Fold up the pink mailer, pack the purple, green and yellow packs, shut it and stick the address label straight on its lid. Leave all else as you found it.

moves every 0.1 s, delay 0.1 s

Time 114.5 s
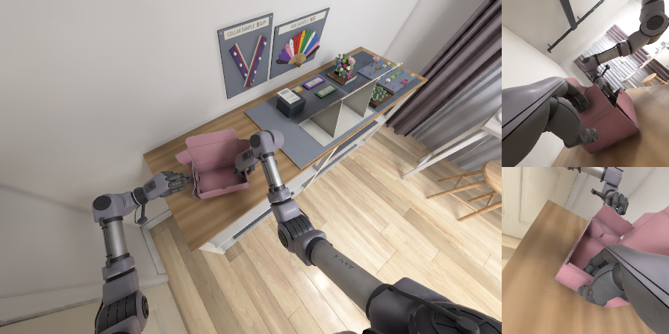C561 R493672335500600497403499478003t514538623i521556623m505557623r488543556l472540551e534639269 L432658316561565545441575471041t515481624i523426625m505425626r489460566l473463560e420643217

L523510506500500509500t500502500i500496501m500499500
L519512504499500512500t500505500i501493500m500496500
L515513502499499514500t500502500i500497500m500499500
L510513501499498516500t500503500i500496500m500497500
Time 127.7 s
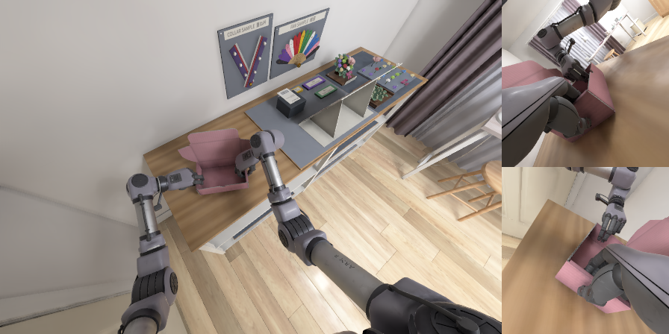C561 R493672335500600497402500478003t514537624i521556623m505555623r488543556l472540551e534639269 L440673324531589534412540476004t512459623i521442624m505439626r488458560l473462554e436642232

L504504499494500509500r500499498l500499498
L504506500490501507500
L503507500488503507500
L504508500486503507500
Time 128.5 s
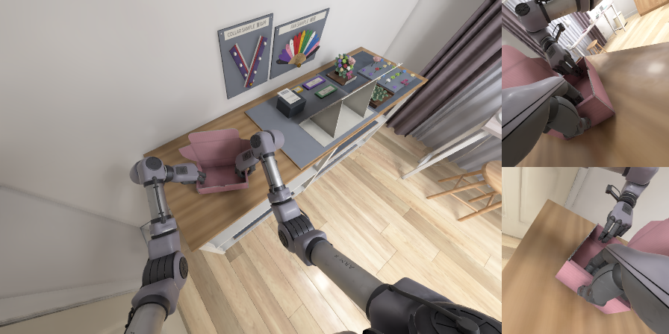C561 R493672335500600497402500478003t514537624i521556623m505555623r488543556l472540551e534639269 L441672325512598514405515474003t512459623i521442624m505440626r488458553l472460551e443635243

L505514498481501506500
L505515498481500507500
L506516496481500508500
L506516495481499507500
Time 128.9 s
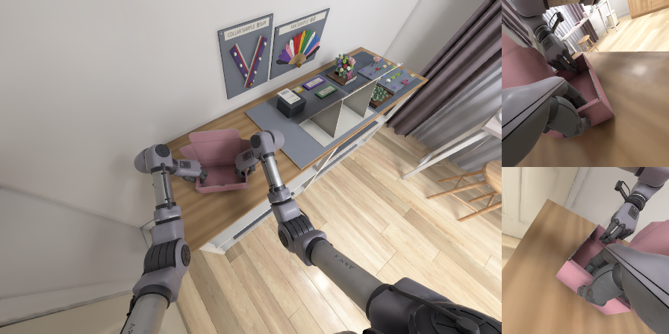C561 R493672335500600497402500478003t514537624i521556623m505555623r488543556l472540551e534639268 L441671326503600498404502473003t510460623i521443624m505441626r488458551l472460551e446629250

L504515494485499504500
Rt502532484
hold
hold
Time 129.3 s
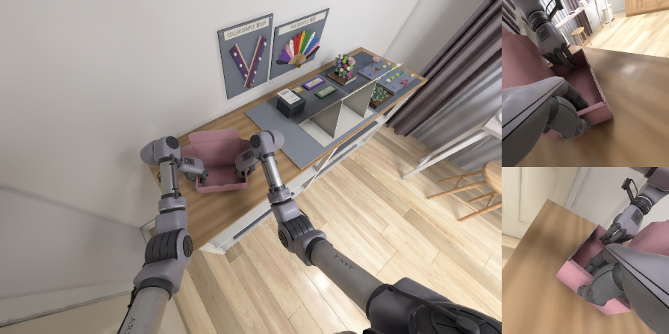C561 R493672335500600497402499478003t514537624i521556623m505555623r488543556l472540551e534639268 L441671326496599487404492473003t510462624i521445623m505443624r488457553l472460551e448623255

R500501498 L501508496496500499500
R501500499500500500500 L501501497499500500500
R501499498500499500500 L502500492499497500500
R501499497500498500500 L503500486498495499500
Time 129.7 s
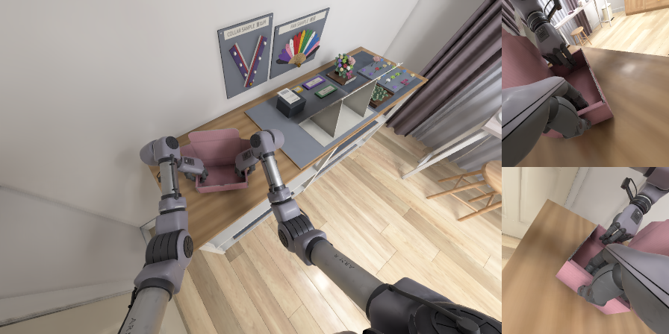C561 R493671335500600497402500478003t514537624i521556623m505555623r488543556l472540551e534639269 L441671326495599488404492473003t510462623i521444623m505442625r488457556l472460551e448624255

R500500497500497501500 L504500482498494499500t509467484i499510496m500515492r500501500l500499499
R500501497500497501500 L504501479498494500500t509464481i499512495m500517491
R500501497500497500500t501525489i499490496m500488493 L505501480499494500500
R500501497500497500500t501521492i499492497m500489494 L504501484499495500500i499513494
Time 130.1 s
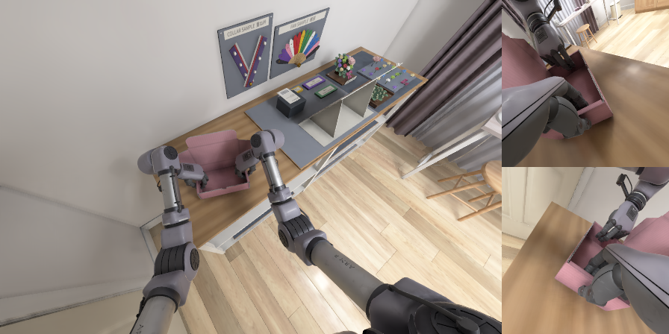C561 R493671334500600497403499475003t513537624i521556623m505556623r488543556l472540551e534639269 L443671319497599487406493466003t511462624i521444623m505442625r488457556l472460550e451632248

L502500491499497500500
hold
R500500500
L500501500t507471486i499510496m500513493r500499500
Lt506475489i499508497m500511494
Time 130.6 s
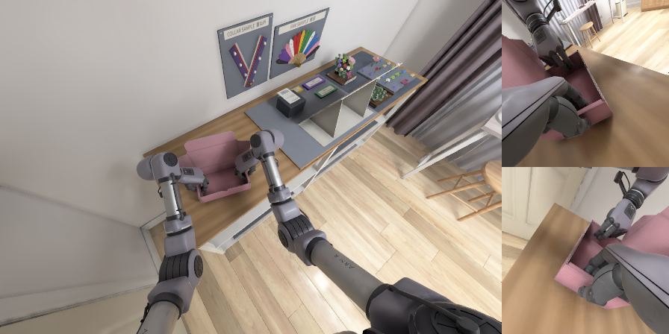C561 R493671333500600497404499472004t513537624i521556623m505556623r488543556l472540551e534639269 L444671315497599487408492461003t511461624i521444623m505443624r488457556l472459550e453636244

hold
R499501500
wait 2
Rt503528488i499490496m500486492 B500499501
Rt504531485i499488494m500484490 B503493506
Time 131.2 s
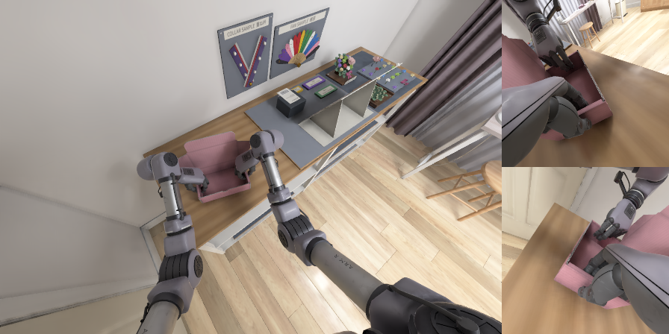C561 R493671333500600497404499472004t513537624i521556623m505556623r488543556l472540551e534639269 L444671315497599486408492462004t511462624i521443624m505442624r488456556l472459550e453636244

Rt505533484i499487494 L501501501 B509482515
B516469525
R501500503 Lt506471487i499510496m500513494 B521459533
Rt504529486i499489495m500485491 Lt506468484i499512495m500515493 B525451540
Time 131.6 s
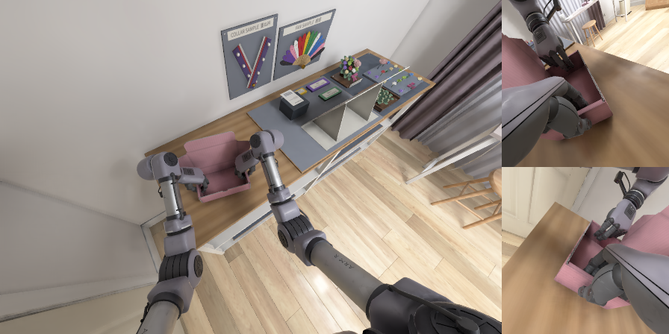C561 R493671333500600497404499472003t513537624i521555623m505556623r488543556l472540551e534639269 L444671315497599487408492462004t511462624i521444624m505442624r488456556l472459550e453636244

Rt503526489i499491496m500487493 Lt507464481i499514494m500516492 B528446544
Rt504529486i499489495m500485491 B529446545
Rt505533484i499487494m500484490 B527450542
B522456536
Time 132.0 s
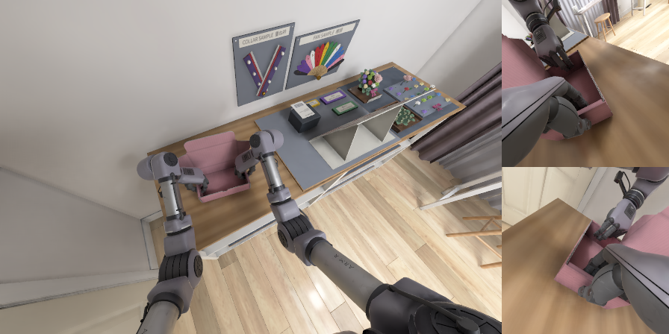C561 R493671333501600497404500472003t513537624i521555623m505556623r488543556l472540551e533639269 L444671315498599487408493461003t511462624i521444624m505443624r488456556l472459550e453636244

B517465529
B512477519
B506489510
L499500499
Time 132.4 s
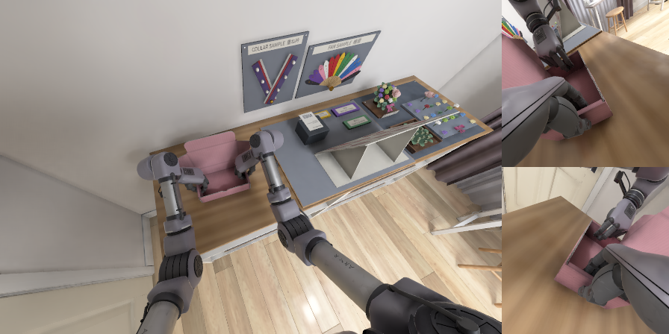C561 R493671333501600497404500472003t513537624i521555623m505556623r488543556l472540551e533639269 L444671315498599487408492461003t511462624i521444624m505443624r488456556l472459550e453636244

hold
hold
hold
hold
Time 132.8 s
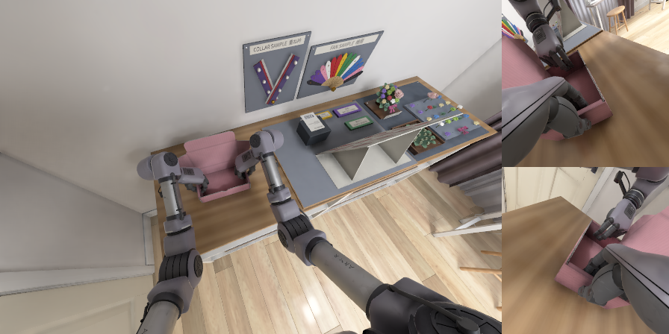C561 R493671333500600497404499472003t513537624i521555623m505556623r488543556l472540551e534639269 L444671315497599486408492461003t510462624i521444624m505443624r488456556l472459550e453636244

hold
R500500500 L499500499507500496500
L498500497513500491500
L498501496515500490500
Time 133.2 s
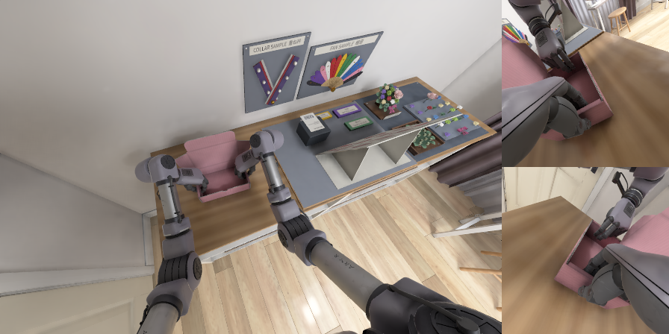C561 R493671333500600497404499472003t513537624i521555623m505556623r488543556l472540551e534639269 L444671315501600493408499461003t510461623i521444624m505442625r488456556l472459550e452637242

Rt505526489i499491496m500487493 L499501497514500491500t505473488i499511496m500513494
L500501498510500494500t502491497i500504499m500505498
R500500500500500501500t505529486i499489495m500485491 L501501499507500498500t500501500i500501500m500501499
R501500500501501507500t505533483i499487494m500484490 L501500499505499499500t500501500i500500499m500500499
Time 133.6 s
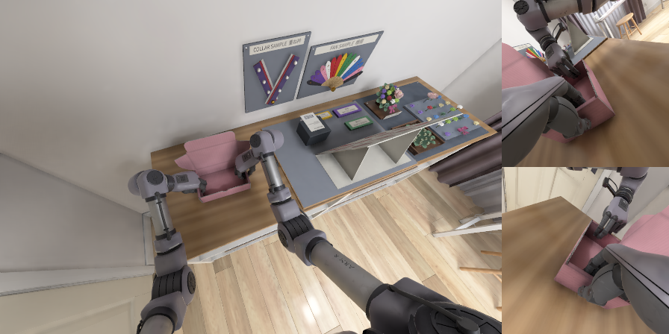C561 R493671333500600497404499472004t513537624i521555623m505556623r488543556l472540551e534639269 L444671314512599511409515462005t510462624i521443624m505441626r488456556l472459550e447644233

R502500499503503512500t505532485i499488495m500484491 L501501499505499499500t500499500i500501499m500501499
R503500499503503511500t505529486i499489495m500485491 L501501499505499500500t500498500m500500499
R502500499503501508500t504522491i499492496m500488493 L501501499505499500500t500500499i500498500m500498499
R501500499503501505500t501507498i500497499m500495498 L501501499505500500500t501505499i501493501m500493500r500501502l500501501
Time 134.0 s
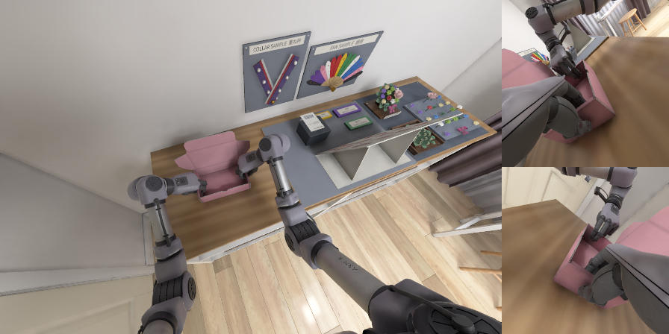C561 R494671333487599501404487475004t513538624i521556623m505557624r488543556l472540551e539642266 L444671314512598519409518462008t510465624i521443624m505441625r488456556l472459550e448646229

R500500499503501504500t500499500i500499500m500499499 L500499499504500499500t504508499i501489501m500492500r500502505l501502505
R500500499503501503500i500499500m500499499 L500486499503499499500t506509500i501492501m500495501r500503506l501502506
R501500500503501503500 L500471499t504504501i500497501m500499501r500502507l500502506
R501500500503501503500i500500499m500499499 L500464498500500500500r500501505l500501504
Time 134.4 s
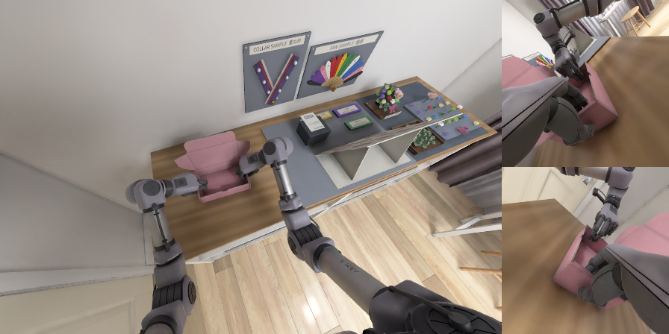C561 R493671333481598505405483476007t513535624i521557623m505558624r488543556l472540551e542645264 L444667314512596524410521462025t514473624i522433625m505434625r489459561l473462555e448647227

R501500499504500503500t500499499i500501499m500501499 L499466498498500500500t500498500i500499500r500500504l500501503
R500501499504500503500t500495499i501506500m500505499r500500501l500500501 L494475499494495497500t500499500i500501500m500499500r500500502l500500502
R500497499502501503500t501495500m500504500r500499503l500499503 L489484500490491494500t500501500i500499500m500498500
R499478500497500502500t501495501i500505502m500503501r500499504 L486491500488489493500
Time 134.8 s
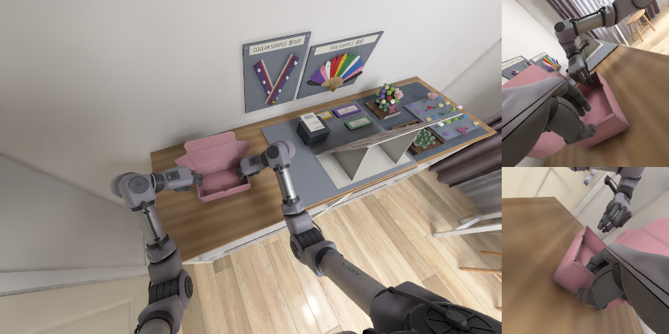C561 R494671333477597511405480475013t513532623i522560623m505561623r488543556l472540551e544647261 L443654313514597520412521457024t515472624i522433625m505434626r489460566l473463559e445645230

R496462500492498502500t502500501i500505502m500502502r500498509l501498508 L485491500488488493500t500502500m500498500
R489463499491497502500t501502501i500501502m500498502r500498508 L485491501488488492500t500502500i500499500
R482477494492496503500t501505500i500497501m500497501 L485490501488488492500t500502500i500499500
R477491491493496504500t501505500m500495500l500500501 L484491499488488492500i500499500m500499500
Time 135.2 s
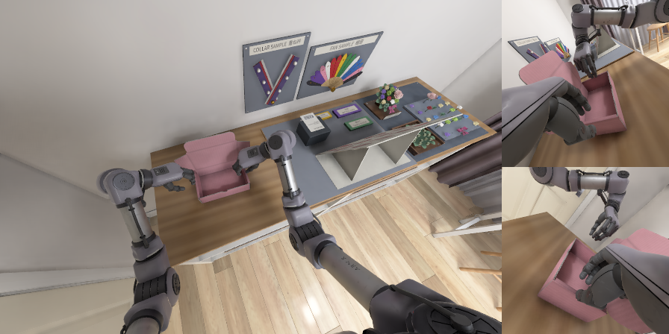C561 R490658332474596501407475475017t515531625i522565625m505562626r489540565l473538559e543643266 L437650313523597505424521439028t515474624i522432625m505432626r489460566l473462559e437643231

R475499491494496505500t500505500i499494500m500495500 L485492500488488492500t500502500i500498500m500498500
R475509491495496505500t500504500i499494500m500496500 L485493501490488491500
R475519492495496505500t500505499i500496499m500497499r500500499 L485493502490488490500
R477533492495497504500t502517494i499491497m500491496r500500497l500500498 L485495503491488490500t500502500i500499500m500499500
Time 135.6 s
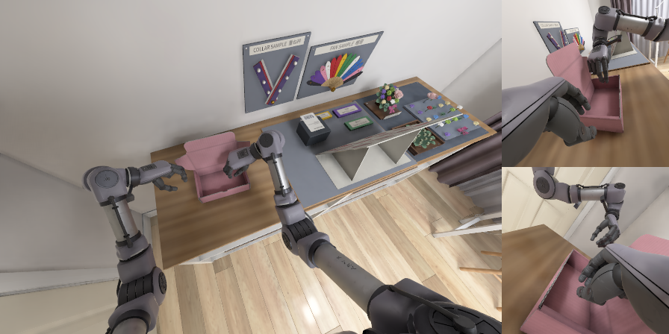C561 R479659327467594490410466472005t515537624i521558626m505557626r489540566l473538560e537641267 L431647312536593494440519423031t515476624i523430625m505430626r489460566l473462559e429640231

R482539495496497503500t500502500i500497500m500497500r500500499l500499500 L485495506492488490500i500498500m500499500
R490527497498498502500t500500501i500497501m500497501r500500501 L486497507492488490500t500502500m500498500
R497510499499500501500t500498502i500497501m500498502l500500501 L486498509492487489500
Rt500502500m500499500 L487500511493486489500i500499500
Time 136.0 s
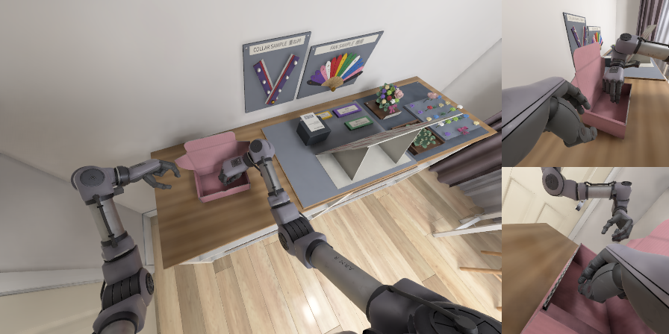C561 R473672325464592484413461470000t515541624i521555626m505553625r489540565l473537559e534640267 L426645314549586491455516412034t515478624i523428625m505429626r489460566l473462559e422637231

R501500500t502515494i499491496m500492496r500500499l500501499 L488501512493487489500t500502500i500499500m500499500
Rt504529486i499483493m500486492r500500497l500500497 L489503513494487490500i500499500
Rt505532483i498482491m500484491 L488504515494486490500i500499500m500499499
Rt503523489i499486494m500490494r500500497l500500498 L489504516495486489500i500499500
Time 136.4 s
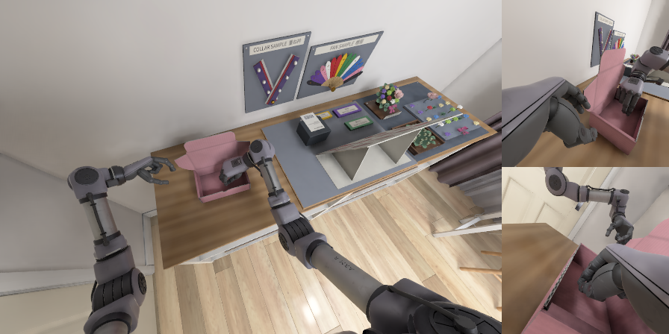C561 R473672325464592484413461471000t515545623i521552626m505548624r489540564l473538558e534640267 L420645320566575494479511403037t515480624i523427625m505427626r489460566l473462559e418635231

Rt502513494i499491496m500495497r500500497l500500498 L490504517495486489500t500501500i500499500m500499500
Rt501504498i500496498m500499500r500500497l500500498 L490505517496486489500
Rt500499499i500498499m500502501r500500497l500500498 L490506517496486489500t500501500i500499500m500498500
Ri500498500r500501497l500500498 L491506517497486489500m500499500
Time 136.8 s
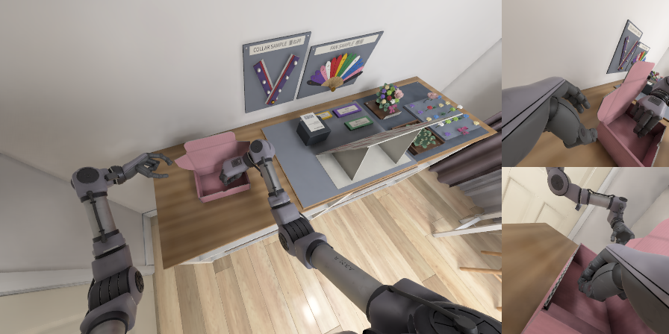C561 R473672325464592484413461471000t515544623i521553625m505549624r489540561l473538555e534640267 L416646328578562504501506400039t515480624i523426625m505426625r489460566l473462559e416633232

Rr500501498l500501499 L494506518498486489500t500501500i500499500m500499500
Rr500501500 L502506522498488490500
Ri500498499 L509506524499490492500
Rr500500502 L508503518500494495500
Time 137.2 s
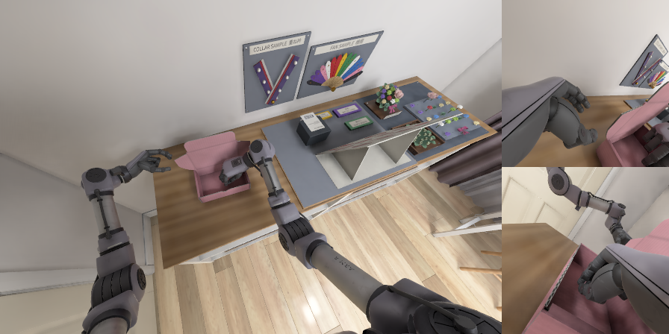C561 R473672325464592484413461471000t515542623i521552626m505550625r488541559l473538554e534640267 L415648337585549518520501402041t514481624i523425625m505425625r489460566l473462559e418633233

Rl500500501 L503502506
hold
hold
R500507500t500502500
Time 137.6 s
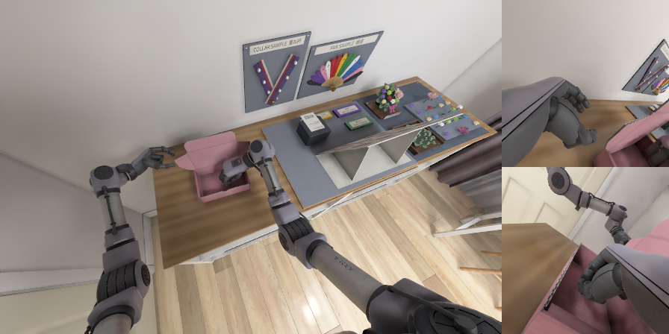C561 R473672325464592484413461471000t515542623i521552626m505550625r488541560l473538555e534640267 L416649341586547521523500403041t514481624i523425625m505425625r489460566l473462559e420632236

R499513500500501500500
R499514499
R500512500 L502500500
R500512500t500507497i500495498m500497498 L512500504
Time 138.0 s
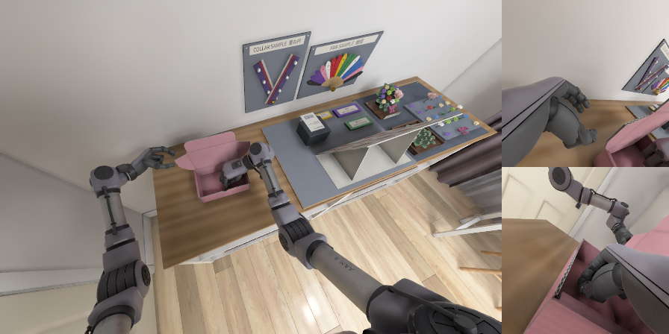C561 R473676325464592484413461471000t515544623i521553626m505550625r488541560l473538555e534641266 L417649341586547521523500403041t514481624i523425625m505425625r489460566l473462559e420632236

R499515499t501519491i499486494m500489494 L521500506
R500515497t503529483i498478490m500483490r500501499l500501499 L520500498
Rt504529483i498478490r500501498l500501498 L516500488
Rr500501497 L514500480
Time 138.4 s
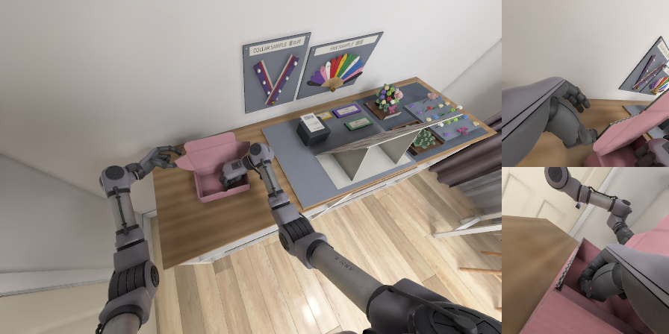C561 R472677325463592485413460471000t515549621i521554626m505549622r488542560l473539554e535640266 L424649341586547521523500403041t514481624i523425625m505425625r489460566l473462559e425635235

Ri498478489l500501498 L516500478500501500500
Rr500501498l500501498 L521501480t501502501
R502513498t505528484i498477489 L525500486
L529500494t502505501
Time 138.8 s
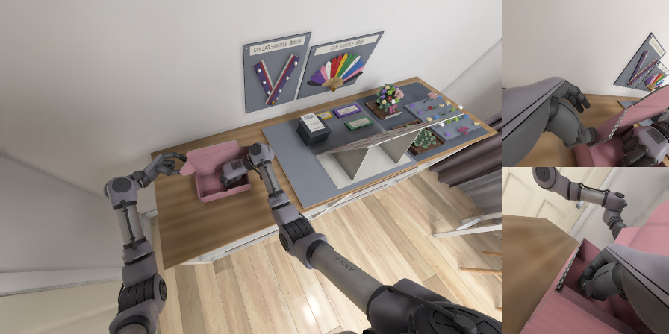C561 R472677325463592485413460471000t515549621i521554626m505549622r488543557l472540552e535641266 L431649333586548520523501403038t514478624i523425625m505425625r489460566l473462559e429642227

Rr500500499 L529500501i500501500m500501500
L527500507t503505501
Rt505527483 L521501510t501499500i500502500m500502500
L515500509t500496500
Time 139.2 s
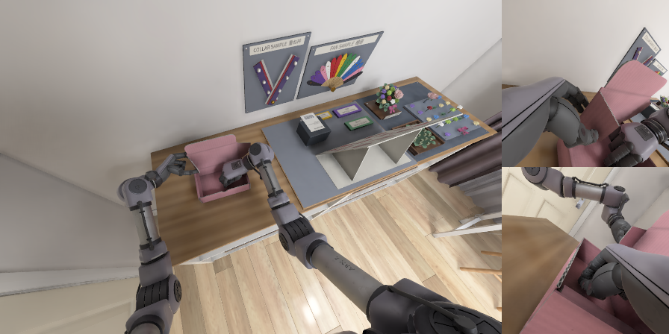C561 R472677325463592485413460471000t515550621i521555626m505549622r488543556l472540551e535640266 L442649334586547520522500403042t515483625i523426625m505426625r489460566l473462559e438645227

L509500506t500491498i500503499m500503499r500500499l500500499
L505500503t501491498i500503499m500503499r500500498l500500498
L503500502i500503500r500500497
Li500502500m500502500l500500498
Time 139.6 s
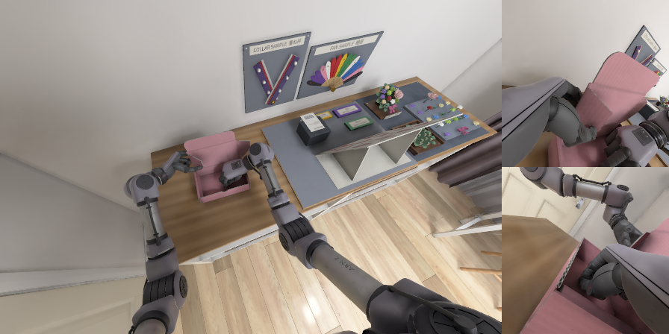C561 R472677325463592485413460471000t515550621i521555626m505549622r488543556l472540551e535641266 L446649337586547520522500403031t515475623i523429625m505429624r489460564l473462558e442645230

L501500501t500497500
L501500501t500497500i500502500m500502500
L501500502t500497500
Lt501496500i500502500m500502500
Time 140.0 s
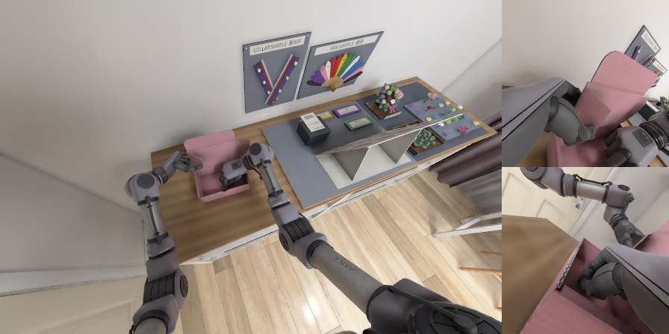C561 R472677325463592485413460471000t515550621i521555626m505549622r488543556l472540551e535641266 L446649337586547520522500403027t515473623i522431625m505431624r489460563l473462557e442644230

Li500502500
Lt501496500m500502500
Lt500496500i500502500m500502500
Lt500496500i500502500m500502500
